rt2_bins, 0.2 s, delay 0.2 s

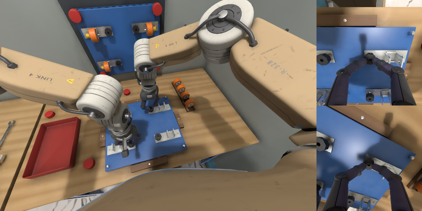R 431 -65 62, 1 0 -100, 39 -92 1, 12, tips 0 -15 146, 0 14 146. L 271 58 61, 0 0 -100, -4 100 0, 12, tips 0 16 146, 0 -13 145. Base. Camera 88 -18 556, 56 -14 -81, -25 -97 0

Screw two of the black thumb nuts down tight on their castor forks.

0 128 128 128 128 128 36 230 128 128 128 128 128 128 128 128 128 129 128 37 230 128 128 128 128 128 128 128 128 128
